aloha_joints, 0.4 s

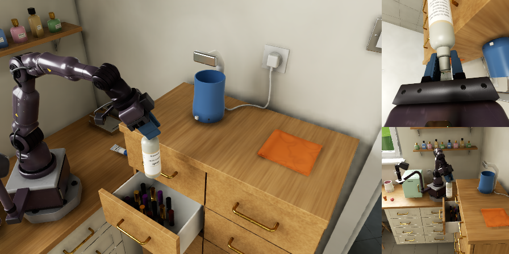R joints 28 17 -13 70 23 68 -39, 421 -254 1260, 51 -3 -86, 7 100 0, 24. Camera 407 -891 1722, 15 80 -59, 98 -18 0
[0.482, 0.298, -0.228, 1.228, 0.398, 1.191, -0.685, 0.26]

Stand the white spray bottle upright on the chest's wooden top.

[0.350, 0.279, -0.241, 0.988, 0.257, 1.377, -0.357, 0.18]
